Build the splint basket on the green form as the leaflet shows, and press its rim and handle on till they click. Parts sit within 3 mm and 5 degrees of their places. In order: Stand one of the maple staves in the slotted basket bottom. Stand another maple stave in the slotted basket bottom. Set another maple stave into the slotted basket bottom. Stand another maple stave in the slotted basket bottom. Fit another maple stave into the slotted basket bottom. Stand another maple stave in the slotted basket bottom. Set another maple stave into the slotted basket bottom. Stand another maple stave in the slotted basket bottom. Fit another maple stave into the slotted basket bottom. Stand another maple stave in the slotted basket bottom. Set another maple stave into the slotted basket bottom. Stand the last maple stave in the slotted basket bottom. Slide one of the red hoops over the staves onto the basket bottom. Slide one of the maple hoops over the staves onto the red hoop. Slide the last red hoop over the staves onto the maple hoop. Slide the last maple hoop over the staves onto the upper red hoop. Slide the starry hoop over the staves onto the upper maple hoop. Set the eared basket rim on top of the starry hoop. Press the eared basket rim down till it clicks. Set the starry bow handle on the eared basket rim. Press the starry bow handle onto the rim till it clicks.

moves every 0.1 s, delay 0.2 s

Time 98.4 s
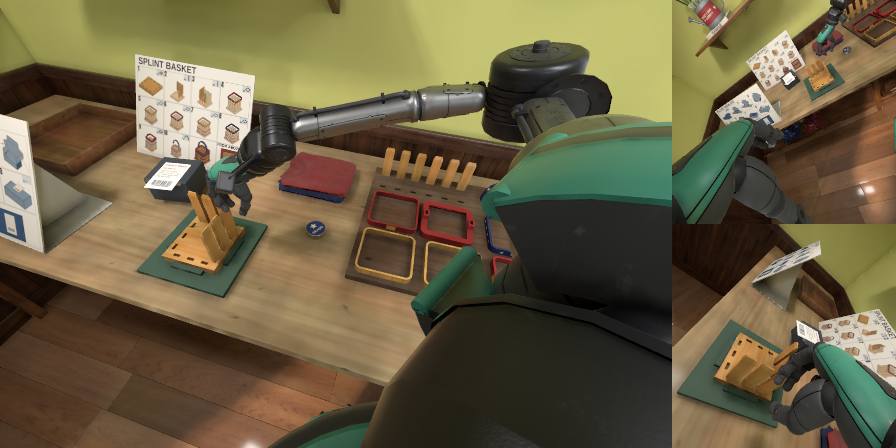C547 R451598354494600504410493543020t515529624i524564625m507564625r490541566l478539559e559533338 L355520212500600499491499400096t515512623i521394624m504394625r487393622l472396602e398524147 E456545

R551501522499514499500
R550501522499514500500
R550501522499514500500
R550501522499513499500
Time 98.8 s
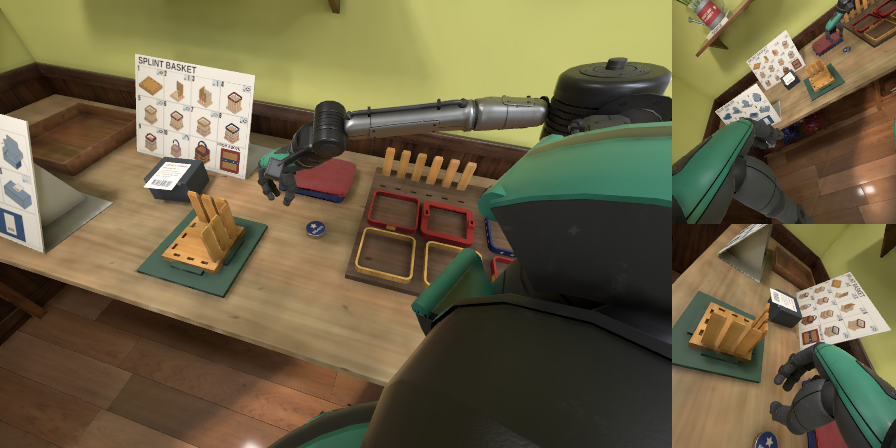C547 R472599363496600504421494561020t515529624i524564625m507564625r490540566l479539560e576534330 L355520212500600499491499400096t515512623i521394624m504394625r487393622l472396602e398524147 E456545

R550501522500513499500
R551501522500514499500e523503474
R551501522499514499500e521504475
R550500522499514500500e516504478
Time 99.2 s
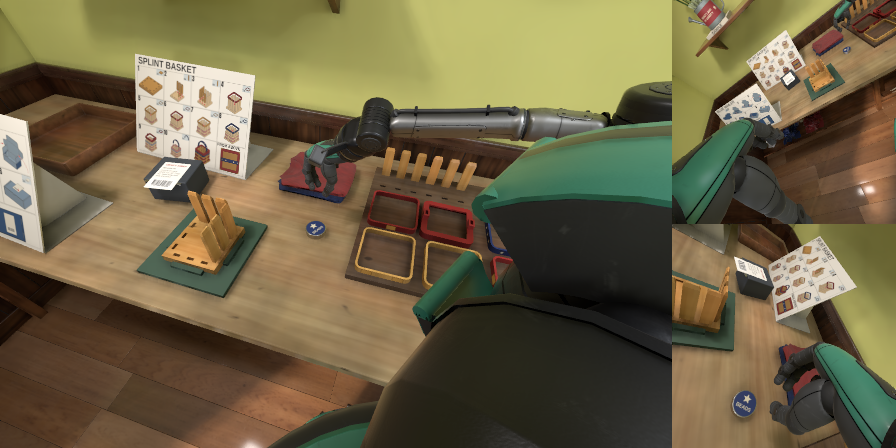C547 R493599372496600503434495575020t515529624i524564625m507564625r490540566l479539560e588535319 L355520212500600499491499400096t515512623i521394624m504394625r487393622l472396602e398524147 E456545

R550500523499514500500e514502479
R551501522499514499500e512502481
R551501522499513499500e510502484
R550501522500513499500e508502486
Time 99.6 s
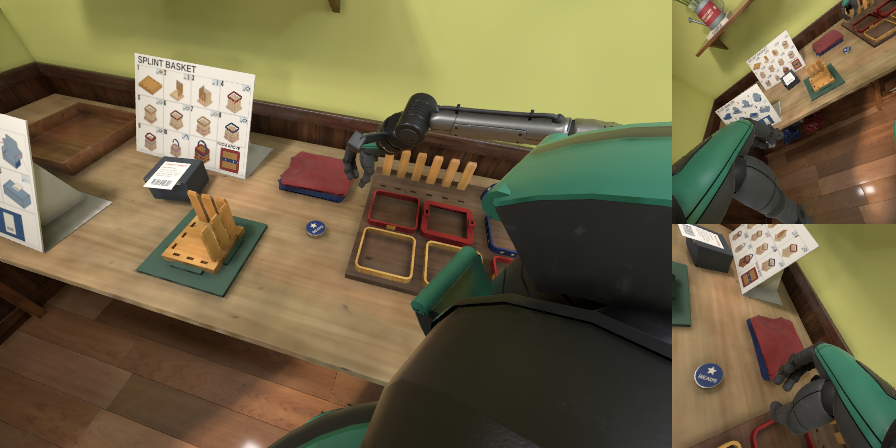C547 R514599382497600503451496587020t515529624i524564625m507564625r490540566l479539560e596536309 L355520212500600499491499400096t515512623i521394624m504394625r487393622l472396602e398523147 E456545

R550501523500514499500
R550501522500514500500
R551500522500514500500
R551500522499514499500e503502496
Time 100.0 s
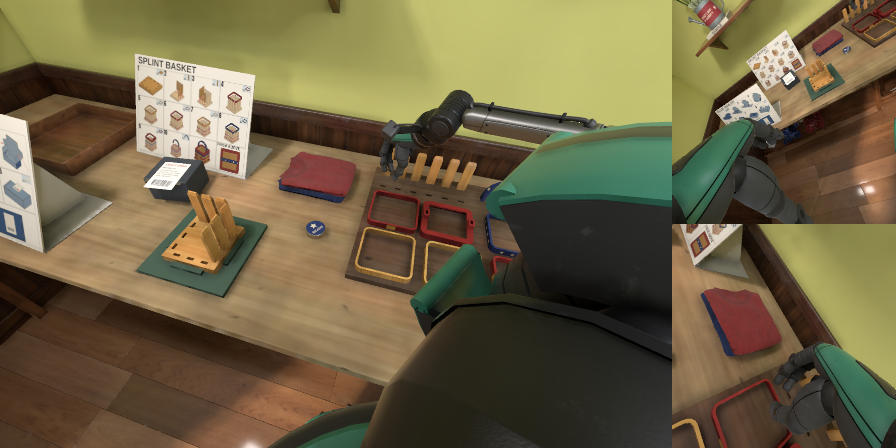C547 R536600391499600502469497595020t515529624i524564625m507564625r490540566l479539560e599536303 L355520212500600499491499400096t515512623i521394624m504394625r487393622l472396602e398524147 E456545

R550501522499514499500
R550501523500514499500
R550501522500514499500
R550500522500514500500
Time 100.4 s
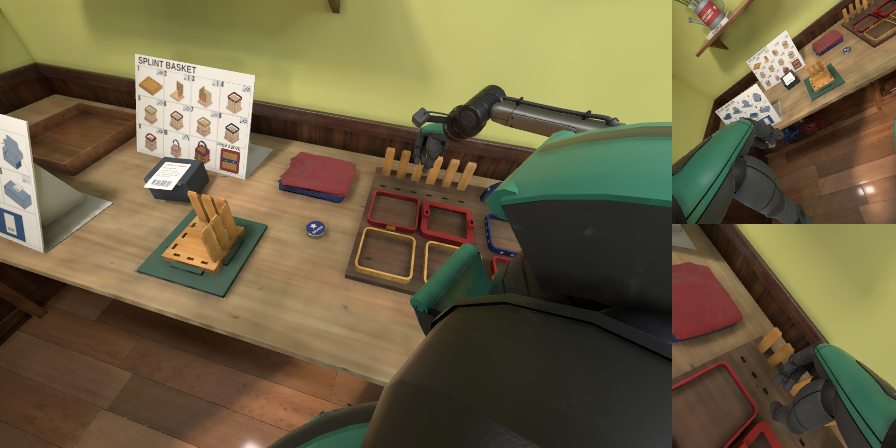C547 R557600400499600501489499599020t515529624i524564625m507564625r490540566l479539560e600537302 L355520212500600499491499400096t515512623i521394624m504394625r487393622l472396602e398524147 E456545

R550500522500514500500e496501509
R550501522500513499500e493501512
R548503522499513499500e490500515
R544506520499512499500e488499518
